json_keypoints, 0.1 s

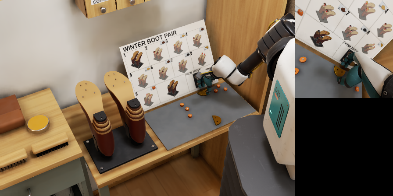R 90 -677 779, 0 0 -100, 33 -94 0, 40, tips 15 19 125, 24 74 126, 6 74 125, -10 40 66, -22 39 60. Base. Camera 368 581 1912, -1 -73 -68, -100 6 -4
{"arm": {"points": [89.7, -677.6, 899.5, 79.8, -649.0, 779.6, 99.7, -705.2, 779.4], "thumb": [14.8, 19.4, 124.5], "index": [23.6, 73.9, 125.6], "middle": [6.0, 74.2, 125.4], "ring": [-10.1, 40.1, 66.2], "little": [-21.5, 38.7, 59.8]}, "base": [0.0, 0.0, 0.000]}

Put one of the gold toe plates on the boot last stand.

{"arm": {"points": [90.1, -678.3, 897.7, 80.3, -649.8, 777.8, 100.1, -705.9, 777.6], "thumb": [14.9, 19.4, 124.5], "ring": [-10.4, 40.2, 65.8], "little": [-21.2, 38.6, 59.7]}}
